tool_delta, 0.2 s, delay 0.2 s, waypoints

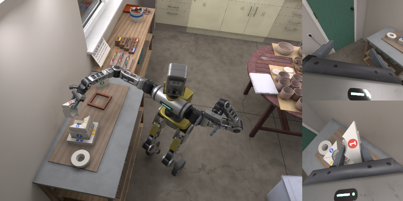R -527 1312 1072, -54 71 -45, -64 1 77, 45. L 377 1151 779, -63 36 -68, -64 25 73, 110. Base. Camera 1613, 3 75 66, 100 -4 0

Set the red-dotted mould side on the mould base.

R496485535524500475490 L500500500
